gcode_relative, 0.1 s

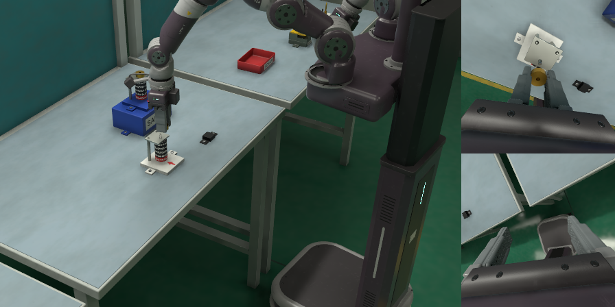R 269 -187 1059, 36 24 -90, -12 -95 -30, 94. L 416 468 985, -1 0 -100, 40 -92 0, 25. Base. Camera -663 1607 1925, 49 -67 -55, -80 -61 2

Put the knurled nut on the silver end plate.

T2 G91 G1 X0.1 Y-0.2 Z-0.9 A0.0 B0.0 C0.0 S0.2
